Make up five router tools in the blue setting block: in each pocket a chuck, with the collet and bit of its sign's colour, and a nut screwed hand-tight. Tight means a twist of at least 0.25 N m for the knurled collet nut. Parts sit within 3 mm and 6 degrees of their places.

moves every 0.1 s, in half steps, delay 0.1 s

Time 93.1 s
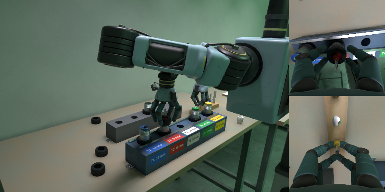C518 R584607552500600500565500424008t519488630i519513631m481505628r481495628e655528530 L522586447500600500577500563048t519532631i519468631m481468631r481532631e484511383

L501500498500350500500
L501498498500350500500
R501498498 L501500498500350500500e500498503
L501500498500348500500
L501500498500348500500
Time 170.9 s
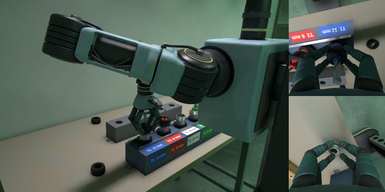C518 R628610516500600500518500402013t520485631i519515631m481515631r481487630e677527463 L502587430500600500414500449027t519522629i519478630m481477630r481523630e458507372

R501498498t499497500i500503500m500502500r500496501
Rt499492501i500508500m500508500r500492501
Rt499488501i500512500m500511500r500489501
Rt499489500m500510500r500489500
Rt499491500r500491500
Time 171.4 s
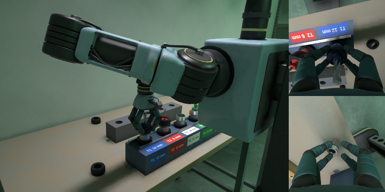C518 R628610516500600500518500402025t519480631i519520631m481520631r481479631e677527463 L502587430500600500414500449027t519522629i519478630m481477630r481523630e458507372

Rt499494500
Rt500499500r500498500
Rt500501500r500501500
hold
Rr500502500
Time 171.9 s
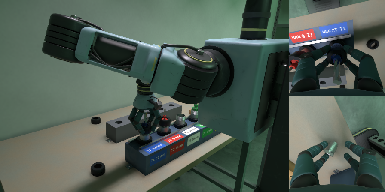C518 R628610516500600500518500402039t518471631i519527631m481527631r481471631e677527463 L502587430500600500414500449027t519522629i519478630m481477630r481523630e458507372

Rt500501500r500502500
hold
hold
hold
R503498497r500501499
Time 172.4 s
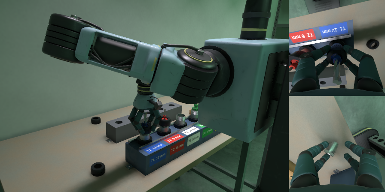C518 R628610516500600500518500402038t518473631i519527631m481527631r481473631e677527463 L502587430500600500414500449027t519522629i519478630m481477630r481523630e458507372

hold
R505496494
R508496494
R509496492
R509496492r500499501
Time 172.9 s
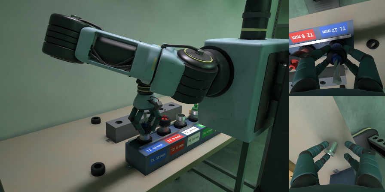C518 R629610516500600500518500402038t518473631i519527631m481527631r481474630e677527462 L502587430500600500414500449027t519522629i519478630m481477630r481523630e458507372

R511496493
R512496492
R512498492
R512498492500498500500
R515498491
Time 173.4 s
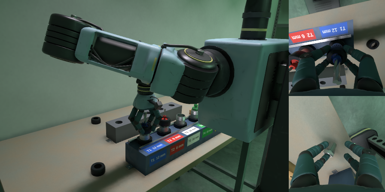C518 R631609514500600500518500402038t518473631i519527631m481527631r481472631e678527460 L502587430500600500414500449027t519522629i519478630m481477630r481523630e458507372

R515496491
R516498490 Lt499472486i501544470m501545470r501454469
R513498490
R513498490 Li501544470m501545470r501454469
R513498490e505506481 Li501544471m501545470r501454469
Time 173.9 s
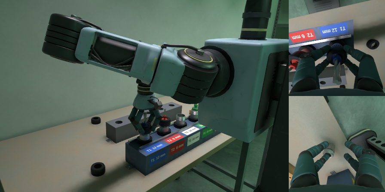C518 R633609513500600500519500402038t518473631i519527631m481527631r481473631e678526458 L502587430500600500414500449027t520522629i519478630m481478630r481523630e458507372

R515500491e504508483 Li501544471m501545470r501454469
R512502492e504504485 Li501544471m501545470r501454469
R511502493 Li501544470m501545470r501454469
R509502495 Li501544470m501545470r501454469
R507500495 Li501544471m501545470r501454469
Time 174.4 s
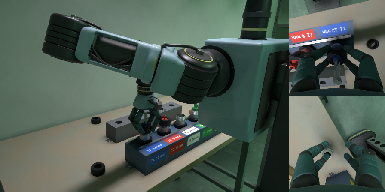C518 R636609512500600500519500402038t518473631i519527631m481527631r481473631e679527455 L502587430500600500414500449027t520522629i519478630m481478630r481523630e458507372

R507500495 Li501544471m501545470r501454469
Li501544470m501545470r501454469
Li501544470m501545470r501454469
Li501544470m501545470r501454469
Li501544471m501545470r501454469
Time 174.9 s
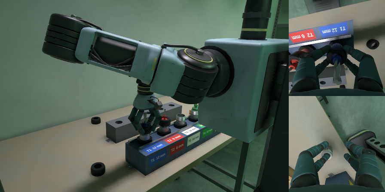C518 R637609511500600500519500402038t518473631i519527631m481527631r481473631e679526454 L502587430500600500414500449027t520522629i519478630m481478630r481523630e458507372

Li502544471m502545470r501454469
Li502544470m502545470r502454469
L501498498500508500500i502544470m502545470r502454469
R501492498 L501498498500546500500i502544470m502545470r502454469
R501484498 L501498498500590500500i502544470m502545470r502454469
R500474497 L501498498500626500500i502544470m502545470r502454469
R498468499 L501498498500644500500i502544470m502545470r502454469e502502504
R490470502500496500500 L501498498500652500500i502544470m502545470r502454469
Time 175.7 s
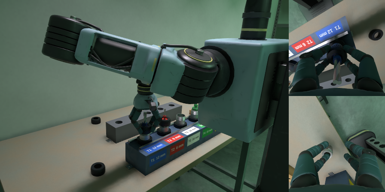C518 R637608511500600500519500402038t518473631i519527631m481527631r481473631e680526453 L502587430500600500402500482027t520522629i519478630m481478630r481523630e458508372

R478474508500492500500 L501498498499654502500i502544470m502545470r502454469
R462482515 L501498498499654502500i502544470m502545470r502454469
R452490520 L501498498500654500500i502544470m502545470r502454469e502502504
R448496522 L501498498500654500500i502544470m502545470r502454469
R454498519 L501498498500654500500i502544470m502545470r502454469
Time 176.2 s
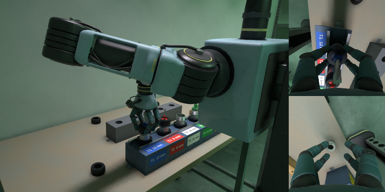C518 R632603513500600500523500403038t518473631i519527631m481527631r481473631e679526456 L502587430500600500432500574027t520522629i519478630m481478630r481523630e457508372

R469500513 L501498498500654500500i502544470m502545470r502454469
L503498497500654500500i502544470m502545470r502454469e498500499
L503498497500654500500i502544470m502545470r502454469
R498498499 L503498497502654501500t498472487i502544471m502545470r502454469
L503498497502654501500i502544470m502545470r502454469
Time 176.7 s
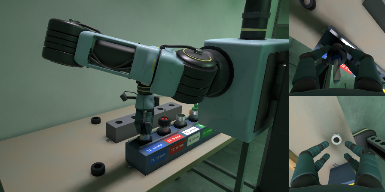C518 R626603516500600500523500403038t518473631i519527631m481527631r481473631e677526463 L502587430500600499528500596027t520522629i519478630m481477630r481523630e457509372

L503498497500654500500i502544470m502545470r502454469e498500499
L503498497500654500500i502544470m502545470r502454469
L501498496500652500500i502544470m502545470r502454469
L501498496501652498500i502544470m502545470r502454469e501502498
L501498496501654498500i502544470m502545470r502455469
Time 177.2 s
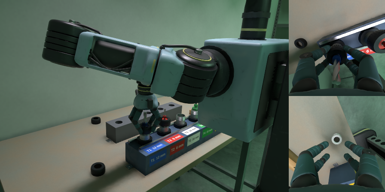C518 R626603516500600500523500403038t518473631i519527631m481527631r481473631e677526463 L502587430499600500599501516027t519522630i519478630m481477630r481523630e457510372

L501498496500654500500i502544470m502545470r502455469
L501498496500654500500i502544470m502545470r502455469
L501498496500654500500i502544470m502545470r502455469e500500500
L500498497500654500500i502544470m502545470r502455469
L500498497500654500500i502544470m502545470r502455469
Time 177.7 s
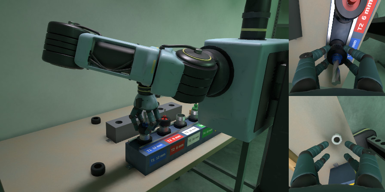C518 R626603516500600500523500403038t518473631i519527631m481527631r481473631e677526463 L502587430500600500565500424027t519522630i519478630m481477630r481523630e457510372

L500498497500652500500i502544470m502545470r502455469
L500498497498652499500i502544470m502545470r502455469e500500500
L500498497498646499500i502544471m502545470r502455470
L500498497498608499500i502544470m502545470r502455469
L500498497500564500500i502544471m502545470r502455470
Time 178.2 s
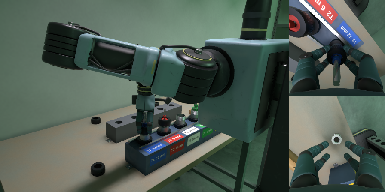C518 R626603516500600500523500403038t518473631i519527631m481527631r481473631e677526463 L502587430500600500480500402027t519522630i519478630m481477630r481523630e457511372

Li502544471m502545470r502455470
Li502544471m502545470r502455470
Li502544470m502545470r502455469
Li502544470m502545470r502454469
R500500497 Lt499478491i502536481m502537480r502463480
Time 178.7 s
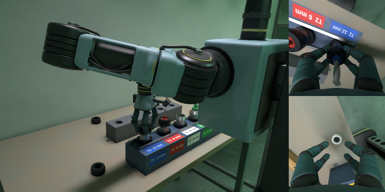C518 R626603516500600500523500403038t518473631i519527631m481527631r481473631e677526463 L502587430500600500454500411027t519522630i519478630m481477630r481523630e457511372

R500510497 L500498497500498500500t500492498i501513496m501514496r501486496
R500522497 L500498497500494500500t500501500i500499500m500499500r500501500
R500536497 L500498497500488500500t500503500i500497500m500497500r500503500
R500546497e493508515 L500500497500476500500t500505500i500495500m500495500r500505500
R500542497 L500500497500442500500t500508500i500492500m500493500r500507500
R500532497t500506500i500494500m500494500r500507500 L500500497500404500500t500508501i500492500m500493500r500507500e500494500
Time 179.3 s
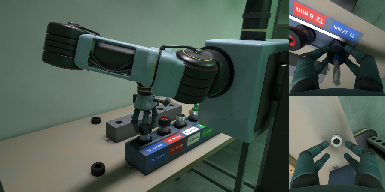C518 R626608516500600500523500403038t518473631i519527631m481527631r481473631e676526464 L502587430500600500458500409035t519526630i519475631m481474631r481526631e457511372

R500518497t500503499i500497499m500497499r500504499 L500500497500372500500t500504501i500495500m500496500r500504500
R501508498500502500500t500508498i500487497m500487497r500513497 L500498497500358500500
Rt500505500i500495500m500495500r500506500 L500498497500352500500
Rt500499501i500500501 L500498497500350500500e500496500
Ri500502501m500498501r500502501 L500500497500348500500
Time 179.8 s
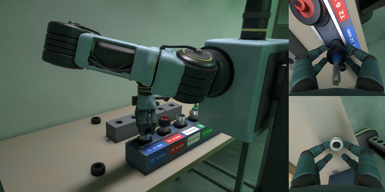C518 R626612516500600500522500402027t518478631i519522631m481518630r481482630e676527466 L502587430500600500542500409048t519532631i519468630m481468631r481532631e457510372

Rt500506498i500490497m500492497r500508497 L500500497500348500500
R500498497t500514495i500479492m500481492r500518492 L501500498502350501500e500494500
Rt500521492i500469486m500474487r500526486 L501500498502350501500
Rr500521489 L500498497502350501500
Rm500485492r500515492 L500498497500350500500e500496500
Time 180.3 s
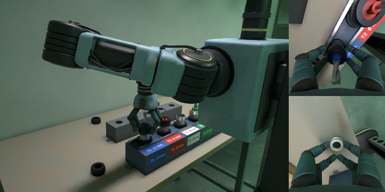C518 R626612516500600499522500402025t518479630i519520631m481506626r481495626e676527466 L502587430500600500599500487047t519532631i519468630m481468631r481532631e457510372

Rm500486493 L500498497500348500500
L500500497500348500500
L500500497500348500500e500496500
L500500497502350501500
L500500497502350501500
